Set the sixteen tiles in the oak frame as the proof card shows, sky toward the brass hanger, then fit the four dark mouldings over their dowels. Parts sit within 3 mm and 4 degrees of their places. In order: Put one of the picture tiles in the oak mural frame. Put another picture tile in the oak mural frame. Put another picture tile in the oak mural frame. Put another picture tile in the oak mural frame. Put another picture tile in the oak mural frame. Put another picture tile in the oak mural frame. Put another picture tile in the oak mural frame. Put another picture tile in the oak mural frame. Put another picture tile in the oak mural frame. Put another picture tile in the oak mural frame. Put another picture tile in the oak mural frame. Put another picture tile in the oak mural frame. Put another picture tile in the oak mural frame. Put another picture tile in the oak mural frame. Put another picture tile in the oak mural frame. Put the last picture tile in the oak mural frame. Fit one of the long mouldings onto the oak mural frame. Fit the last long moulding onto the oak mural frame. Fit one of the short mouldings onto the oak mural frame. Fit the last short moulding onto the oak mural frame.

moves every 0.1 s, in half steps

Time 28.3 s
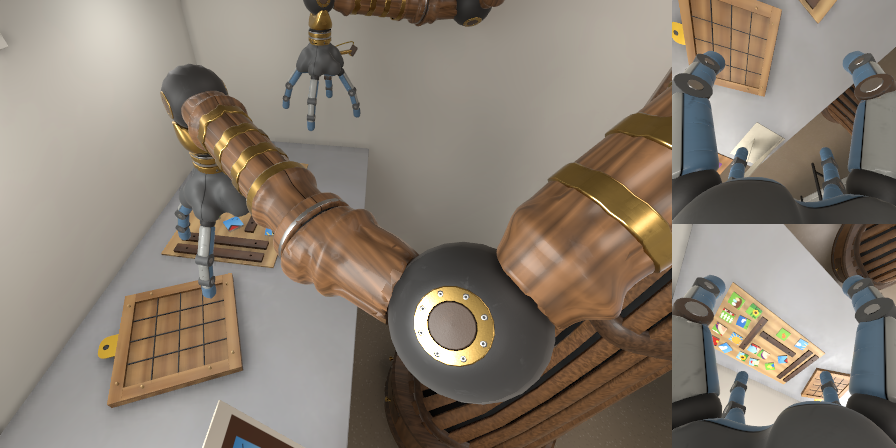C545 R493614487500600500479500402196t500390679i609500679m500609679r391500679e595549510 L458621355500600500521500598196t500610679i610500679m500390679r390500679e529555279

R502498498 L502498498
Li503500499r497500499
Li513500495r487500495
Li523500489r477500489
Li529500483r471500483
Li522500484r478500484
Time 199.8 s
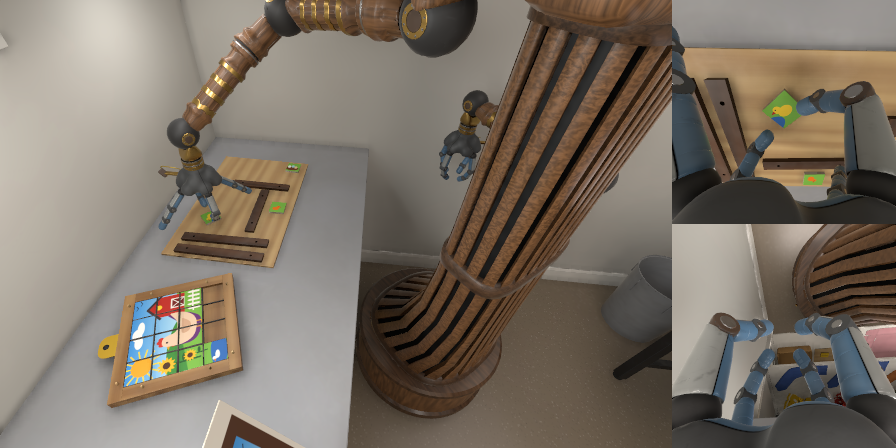C545 R621693518500600500417500444050t500465678i535500679m500535679r465500679e681634433 L401688451500600500438500579052t500536666i646500658m500464666r354500658e472554493

hold
hold
hold
L502508499
L500518500
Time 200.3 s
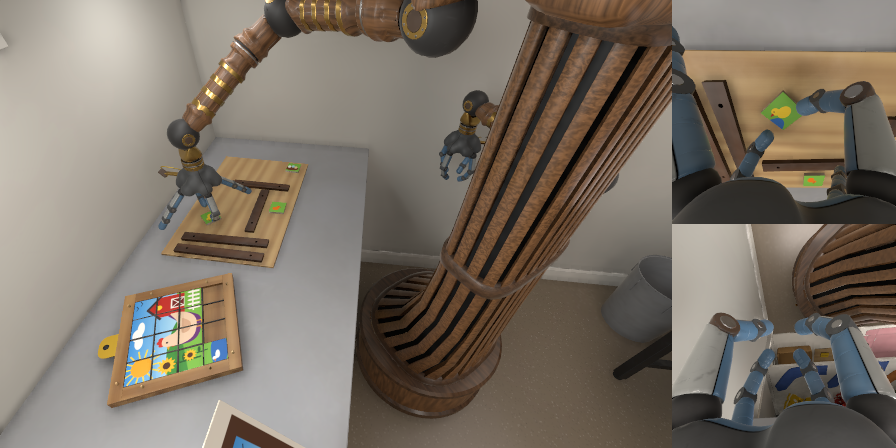C545 R621693518500600500417500444050t500465678i535500679m500535679r465500679e681634433 L401690451500600500438500579052t500536666i646500658m500464666r354500658e472555493

L502522499
L502520499t500498498m500502497
L503514500t500495497m500505497
L503506500
L502502499m500504499
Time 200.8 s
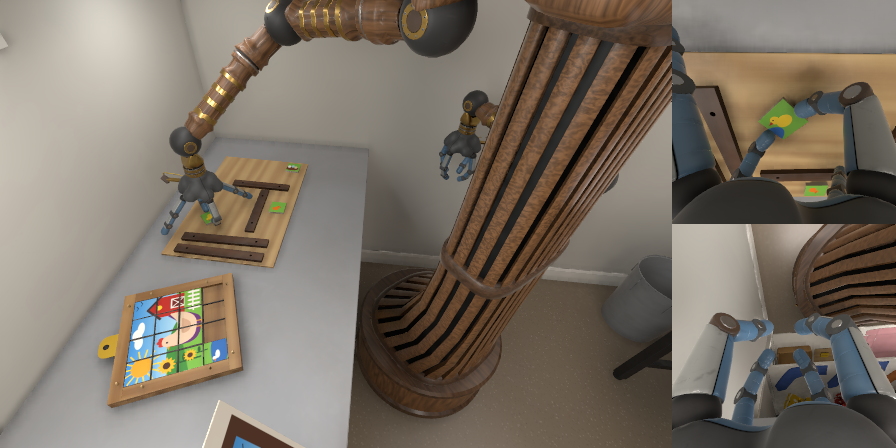C545 R621693518500600500417500444050t500465678i535500679m500535679r465500679e681634433 L401695451500600500438500579045t500532663i646500658m500467664r354500658e472559491

Lm500498500
Lt500503502i499500501m500503498
Lt500501501i494500505m501505497r504500503
L503498500i493500506r507500506
Lt500499499i492500506m501505498r508500506
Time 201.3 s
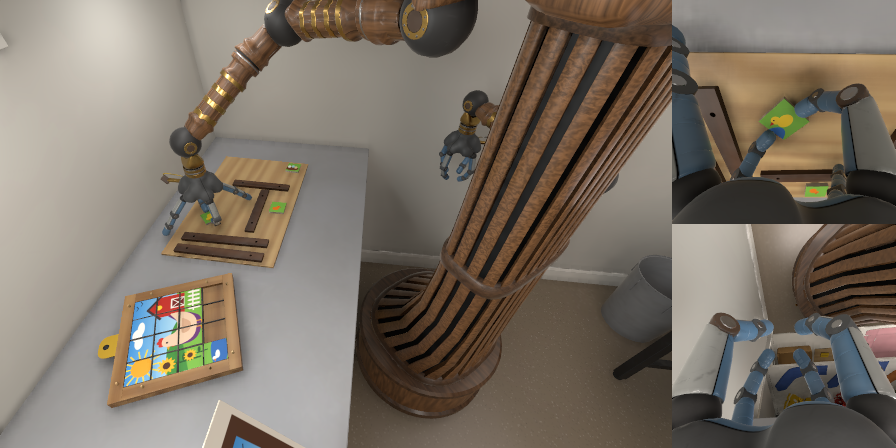C545 R621693518500600500417500444050t500465678i535500679m500535679r465500679e681634433 L401695451500600500438500579046t500533664i641500662m500468662r358500661e472559491

Li492500506m500504499r508500506
L503492500i493500505m500503499r508500506
L502486499t500499500i494500504r507500504
L502480499i497500502m500502499r503500502e500486503
L503474498t500498499i500501500m500502500e497478502
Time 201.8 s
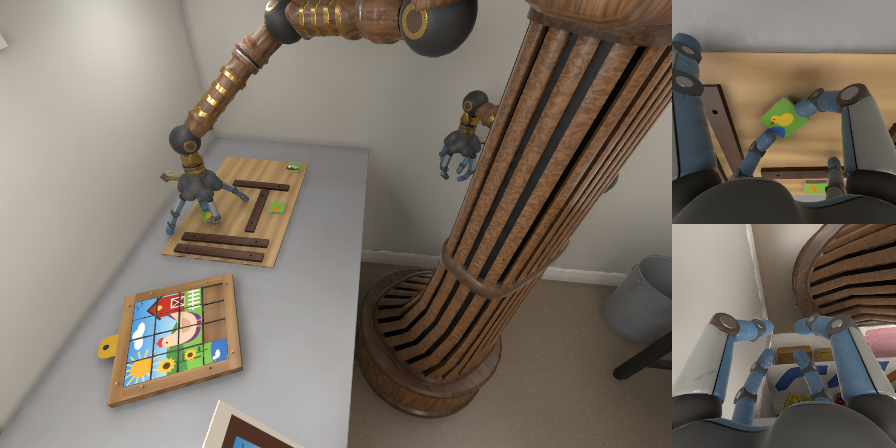C545 R621693518500600500417500444050t500465678i535500679m500535679r465500679e681634433 L401693451500600500438500579045t500534664i632500669m500469663r369500669e472557492

L505466494500502500500i502500499r497500498
L508462484i502500498
L514462459500504500500t500499498i502500498r497500498
L523468429499508498500e483478488
L531478403500510500500i502500499r498500499e476488478
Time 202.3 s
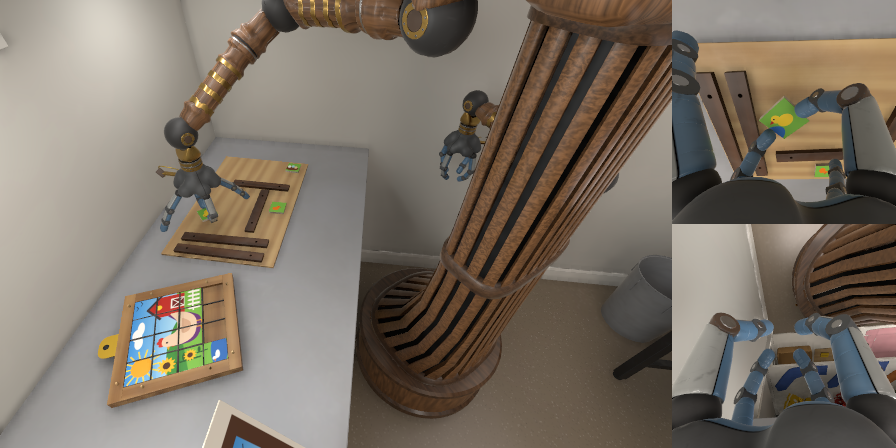C545 R621693518500600500417500444050t500465678i535500679m500535679r465500679e681634433 L403684442500600500441500581045t500533663i634500666m500469664r365500666e470550492

L538486385500512500500i502500499e467496467
L541494377499512498500e464508460
L540496375500510500500e461514452
L540498375500510500500e458518446
L540498375499512498500e459524441
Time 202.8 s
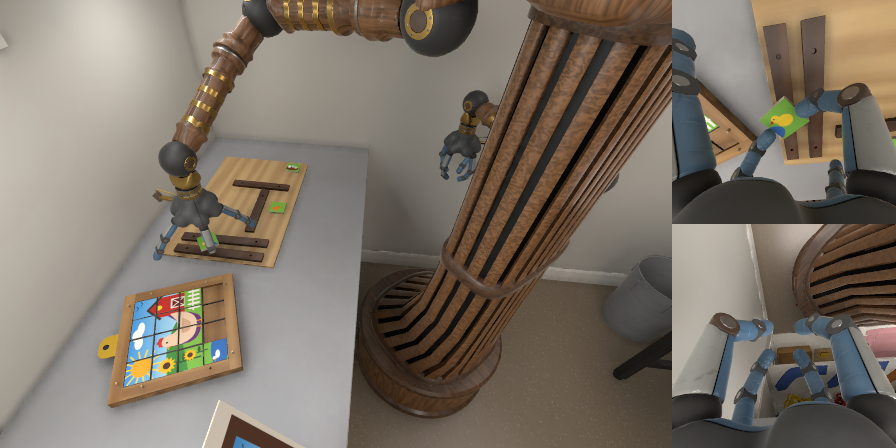C545 R621693518500600500417500444050t500465678i535500679m500535679r465500679e681633433 L414682408499600500451499587045t500533663i636500665m500469664r364500666e460552480

L540498375499512498500e460522438
L542498374500510500500e459524431
L542498374500510500500e461532424
L540498375498512501500e466530423
L540506378498512501500e469536418
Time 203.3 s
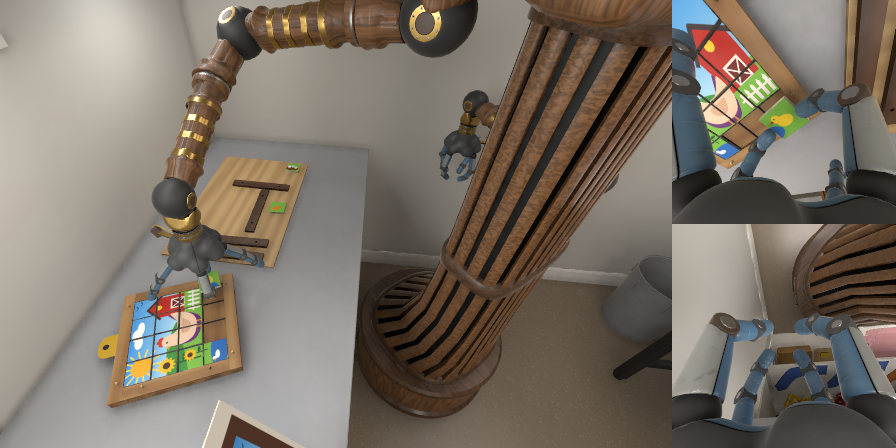C545 R621693518500600500417500444050t500465678i535500679m500535679r465500679e680634433 L424682373500600500462500592045t500533663i636500665m500469664r364500666e449559460

L538512379498510501500e472540408
L535516398500508500500
L527518421500508500500
L516514452498506501500
L510506477
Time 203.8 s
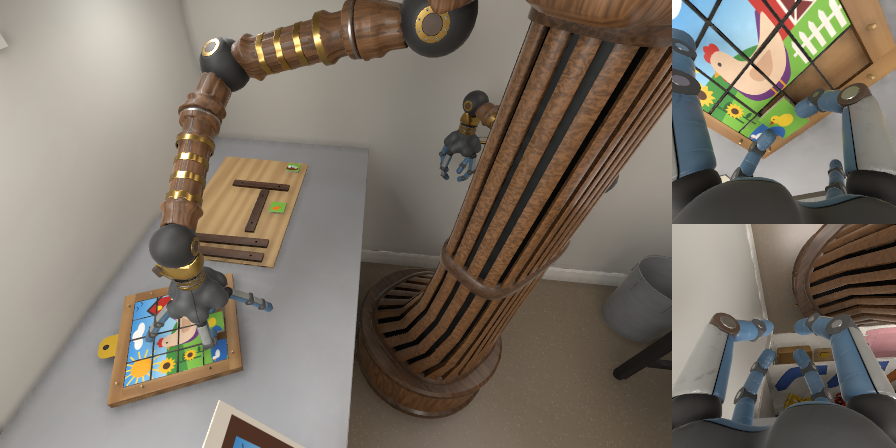C545 R621693518500600500417500444050t500465678i535500679m500535679r465500679e680634433 L432687348500600501470499595045t500533663i636500665m500469664r364500666e444569440

hold
hold
L502498499
hold
L502498499500502500500m499503499r499500499
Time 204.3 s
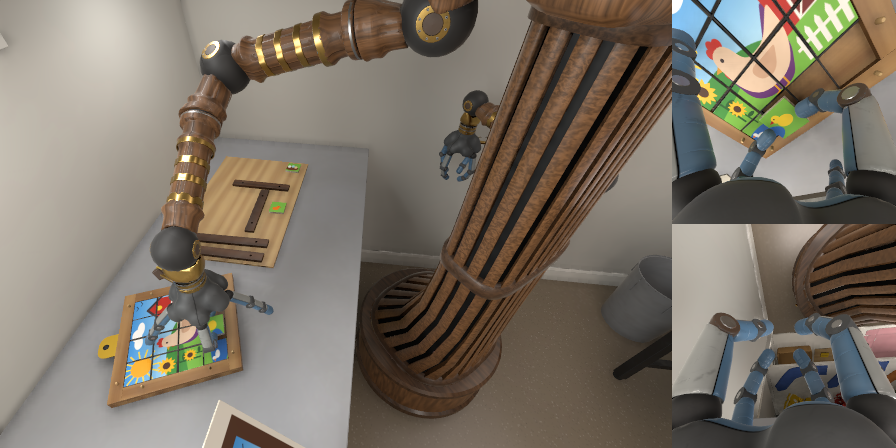C545 R621693518500600500417500444050t500465678i535500679m500535679r465500679e680634433 L432687347500600500469500595045t500533663i636500665m500469664r364500666e444570439

L503498500
hold
hold
hold
hold
L501506502
